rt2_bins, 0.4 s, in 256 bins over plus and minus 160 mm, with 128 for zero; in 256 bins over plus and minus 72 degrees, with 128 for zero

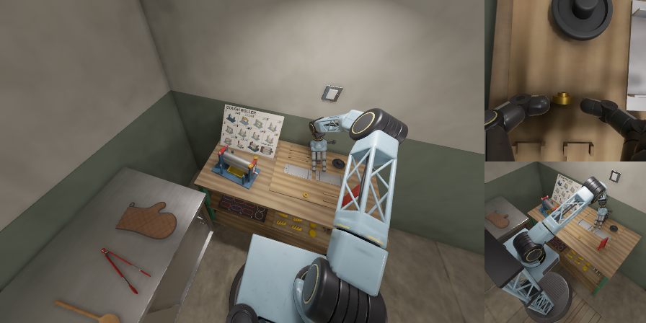R 874 -79 886, -6 -36 -93, -100 1 7, 41, tips 0 -33 158, 30 124 157, 0 31 160, -30 124 157. Base. Head 17 52. Camera 13 248 1775, 59 17 -79, 29 -96 1

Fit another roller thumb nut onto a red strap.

0 129 130 127 106 132 128 186 128 128 128 128 128 128 128 128 128 128 128 127 128 128 128 128 128
